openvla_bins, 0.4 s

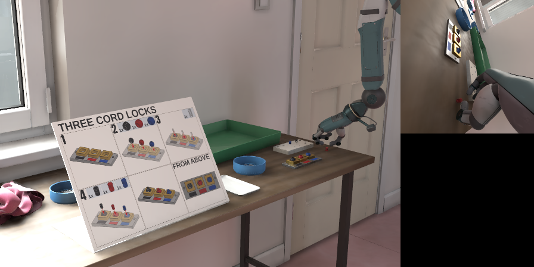R 438 42 1896, -8 77 64, -100 -7 -3, 8, tips 18 30 107, 18 64 108, 7 43 74. Base. Camera 563, 0 -96 -27

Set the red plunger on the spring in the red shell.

130 128 128 90 166 137 23 128 128 128 128 128 128 128 128 128 128 128 128
